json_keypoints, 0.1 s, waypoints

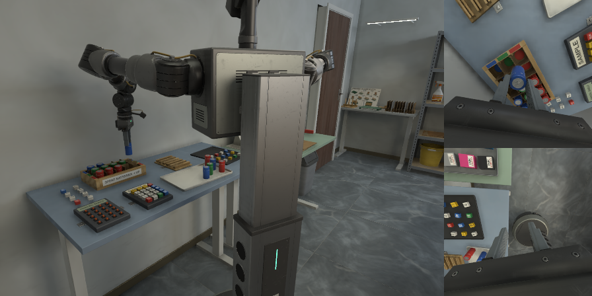R 403 -400 219, 0 1 -100, -78 -63 0, 42. L 585 346 175, 0 0 -100, -92 39 0, 32. Base. Camera -767 511 545, 85 -43 -30, -45 -89 1
{"right": {"points": [402.7, -400.5, 339.1, 426.9, -380.2, 219.2, 378.8, -419.3, 218.9]}, "left": {"points": [585.5, 346.2, 295.3, 561.0, 355.9, 175.4, 609.0, 335.6, 175.3]}, "base": [0.0, 0.0, 0.000]}

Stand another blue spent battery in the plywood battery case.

{"right": {"points": [402.3, -399.6, 339.4, 426.1, -379.5, 219.5, 378.2, -418.8, 219.4]}, "left": {"points": [612.0, 398.8, 295.3, 593.7, 407.0, 175.3, 630.6, 391.5, 175.3]}, "base": [-0.5, 0.0, 0.000]}
